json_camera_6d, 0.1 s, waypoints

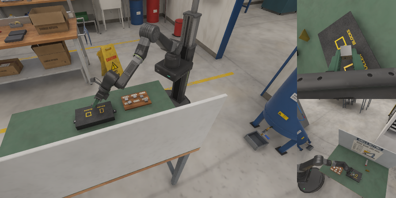R -349 37 973, -57 74 37, 0 -45 90, 23. Base. Camera 816, -1 -69 -72
{"arm": {"position": [-0.349, 0.037, 0.973], "rotation": [-0.822, -0.511, -0.252, 0.002, -0.446, 0.895], "gripper": 0.023}, "base": [0.000, 0.000, 0.000]}

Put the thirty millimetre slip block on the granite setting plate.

{"arm": {"position": [-0.363, 0.049, 0.964], "rotation": [-0.748, -0.462, -0.477, -0.171, -0.561, 0.810], "gripper": 0.000}, "base": [0.000, 0.000, 0.000]}
